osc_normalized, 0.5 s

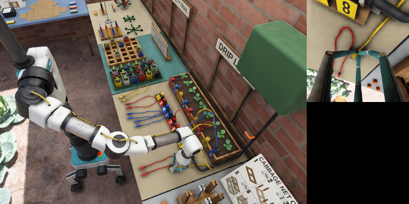R 617 -404 15, -24 -2 -97, 6 -100 0, 7, tips 0 -16 199, 6 4 197, -5 5 197. Base. Camera 436 -760 1156, 10 61 -79, 98 -18 -1

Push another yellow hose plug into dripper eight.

[-0.415, -0.072, 0.096, 0.000, 0.000, 0.000, 1.00, 0.000, -0.012, 0.002, 0.044, 0.016, 0.021, -0.047, 0.021, 0.021, 0.000, 0.000, 0.000]
